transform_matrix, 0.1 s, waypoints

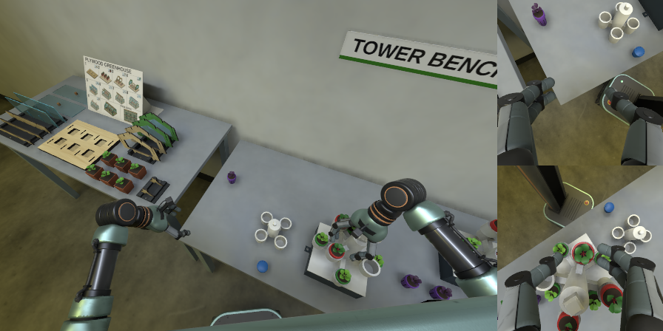R 305 -307 984, -18 32 -93, 87 50 0, 51, tips 0 -35 146, 12 34 147, -12 34 147. L 451 200 928, 25 -43 -87, -87 -50 0, 76, tips 0 47 145, 12 -45 147, -12 -46 147. Base. Head -5 52. Camera 127 -7 1634, 61 -5 -79, -9 -100 0
right matrix: -0.468 0.865 -0.181 0.305 0.803 0.502 0.320 -0.307 0.368 0.004 -0.930 0.984; gripper: 0.051; thumb: 0.000 -0.035 0.146; index: 0.012 0.034 0.147; middle: -0.012 0.034 0.147
left matrix: 0.434 -0.866 0.249 0.451 -0.752 -0.500 -0.429 0.200 0.496 -0.001 -0.868 0.928; gripper: 0.076; thumb: 0.000 0.047 0.145; index: 0.012 -0.045 0.147; middle: -0.012 -0.046 0.147
base: 0.000 0.000 0.000
head: -0.088 0.907

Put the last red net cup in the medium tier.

right matrix: -0.440 0.874 -0.208 0.296 0.785 0.486 0.384 -0.315 0.437 0.006 -0.899 0.999; gripper: 0.072; thumb: 0.000 -0.046 0.145; index: 0.012 0.045 0.147; middle: -0.012 0.045 0.147
left matrix: 0.425 -0.871 0.244 0.451 -0.757 -0.491 -0.431 0.200 0.496 -0.002 -0.868 0.928; index: 0.012 -0.046 0.147; middle: -0.012 -0.045 0.146
